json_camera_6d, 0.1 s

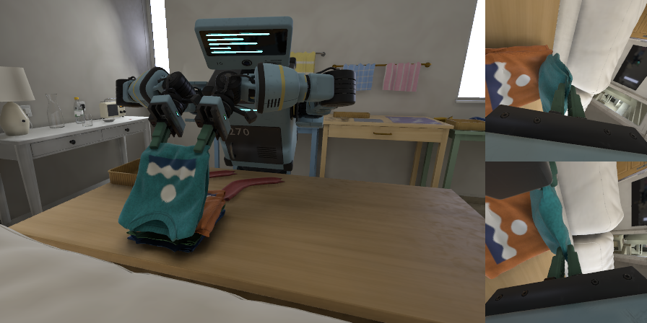R -207 -36 662, -13 82 -56, -20 -57 -80, 7. L -97 -26 630, -28 81 -51, -19 -57 -80, 8. Base. Camera 354, 0 -96 -27
{"right": {"position": [-0.207, -0.036, 0.662], "rotation": [0.971, -0.013, -0.239, -0.204, -0.571, -0.795], "gripper": 0.007}, "left": {"position": [-0.097, -0.026, 0.630], "rotation": [0.940, 0.130, -0.317, -0.190, -0.570, -0.799], "gripper": 0.008}, "base": [0.000, 0.000, 0.000]}

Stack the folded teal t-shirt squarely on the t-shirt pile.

{"right": {"position": [-0.203, -0.030, 0.680], "rotation": [0.971, -0.013, -0.239, -0.203, -0.571, -0.795], "gripper": 0.005}, "left": {"position": [-0.092, -0.020, 0.647], "rotation": [0.940, 0.130, -0.316, -0.190, -0.570, -0.800], "gripper": 0.006}, "base": [0.000, 0.000, 0.000]}
